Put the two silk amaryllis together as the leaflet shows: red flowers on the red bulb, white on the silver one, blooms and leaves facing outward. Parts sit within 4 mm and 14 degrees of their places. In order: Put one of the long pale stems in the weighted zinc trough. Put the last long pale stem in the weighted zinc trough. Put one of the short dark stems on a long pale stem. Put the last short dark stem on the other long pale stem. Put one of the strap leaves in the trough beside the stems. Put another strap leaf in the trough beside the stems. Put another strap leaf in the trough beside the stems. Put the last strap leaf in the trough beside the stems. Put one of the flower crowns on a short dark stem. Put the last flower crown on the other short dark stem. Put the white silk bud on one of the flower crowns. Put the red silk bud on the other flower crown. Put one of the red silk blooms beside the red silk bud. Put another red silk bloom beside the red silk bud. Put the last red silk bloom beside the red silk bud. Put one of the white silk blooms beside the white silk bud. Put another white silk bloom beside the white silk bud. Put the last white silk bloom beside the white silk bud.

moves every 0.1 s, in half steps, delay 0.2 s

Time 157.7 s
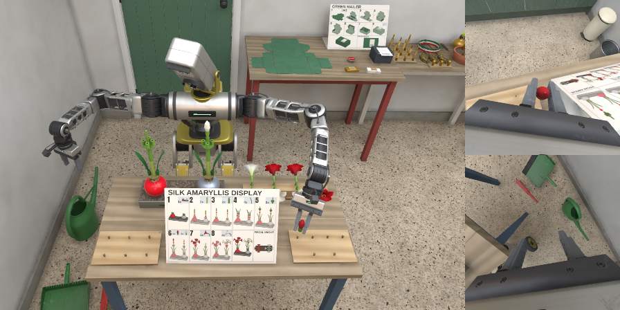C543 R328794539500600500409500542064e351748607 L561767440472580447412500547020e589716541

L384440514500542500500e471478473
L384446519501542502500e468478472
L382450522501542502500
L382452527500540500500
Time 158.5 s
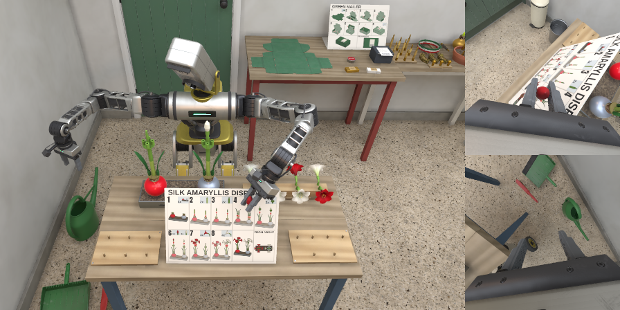C543 R328794539500600500409500542064e351748607 L511745449447580472454500589020e574708528

L384476546500530500500
L385482553500528500500
L385486557501524502500
L388490558501518502500e451478486
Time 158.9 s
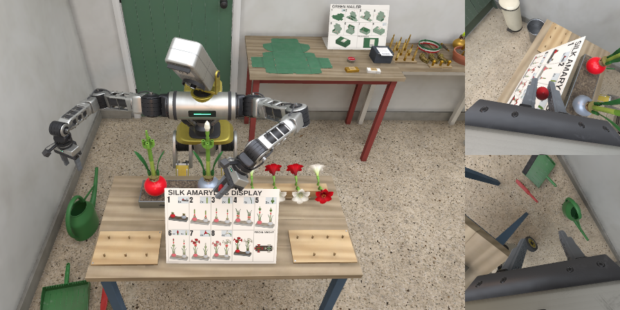C543 R328794539500600500409500542064e351748607 L486740460442580485476500597020e564704523

L388492558498510501500
L390494561498504501500
L393498562e441470496
L402500559e439464502
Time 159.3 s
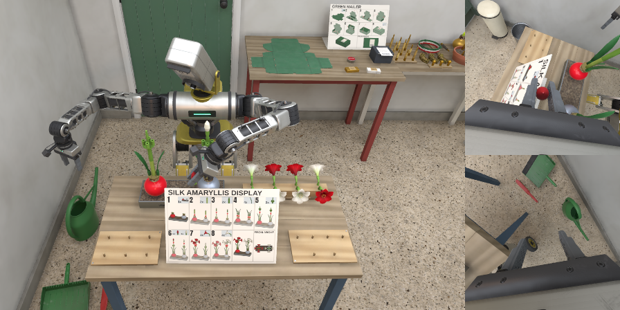C543 R328794539500600500409500542064e351748607 L459738474440579490485500599020e553698520

L415504552e443470504
L439506539e455480502
L459508525
L480504513
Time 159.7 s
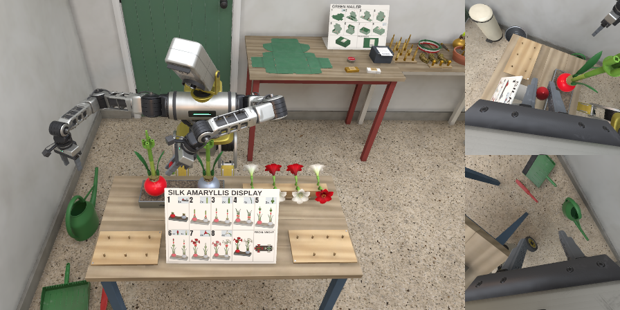C543 R328794539500600500409500542064e351748607 L443739483440579490484500599020e541692520

hold
hold
hold
hold
hold
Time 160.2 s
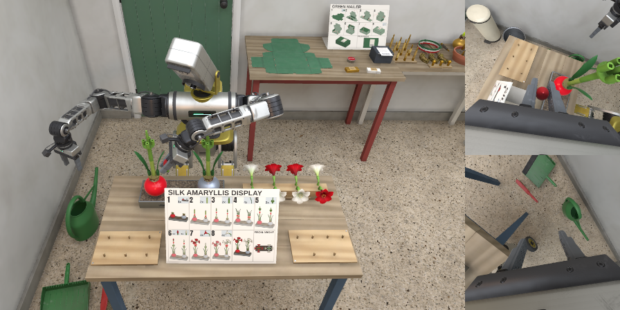C543 R328794539500600500409500542064e351748607 L441739485440579490484500599020e539692520

R500492500e500490500 L500492500e499492498
R500478500e500478500 L500478500e499480498
R500464500e500464500 L500464500e498464501
R500454500e500458500 L500454500e498458501
R500446500e499454498 L500446500e498454501
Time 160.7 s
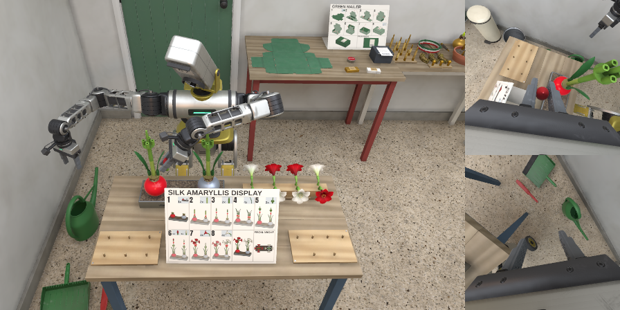C543 R328790539500600500409500542064e350744607 L441735485440579490484500599020e539688520

R500448500e499454498 L500448500e498456501
R500458500e500458500 L500458500e500458500
R500460500e500458500 L500460500e499460498
R500460500e500458500 L500460500e499458498
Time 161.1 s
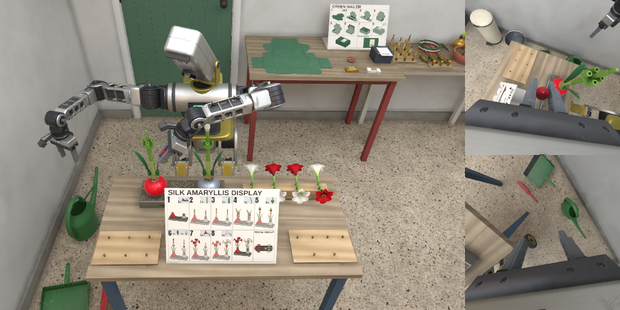C543 R328778539500600500409500542064e350735607 L441723485440579490484500599020e539678521

R500458500e500458500 L500458500e500456500
R500458500e500456500 L500458500e500456500
R500458500e500456500 L500458500e500456500
R500460500e501456502 L500460500e499458498
